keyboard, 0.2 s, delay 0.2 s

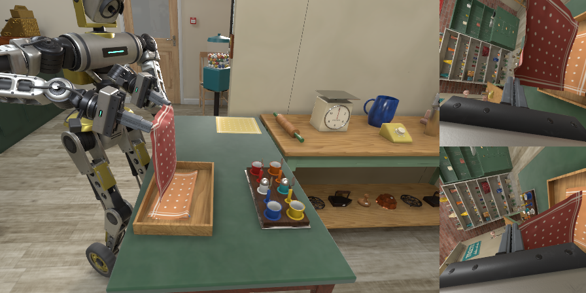R -174 244 561, 93 36 -2, -36 93 1, 1. L -170 255 781, 85 34 -39, -37 93 1, 2. Base. Camera 543, 2 46 89, 100 -4 0

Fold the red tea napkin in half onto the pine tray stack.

R> a4 f2 s3 x1 L> a5 f3 s3 x1
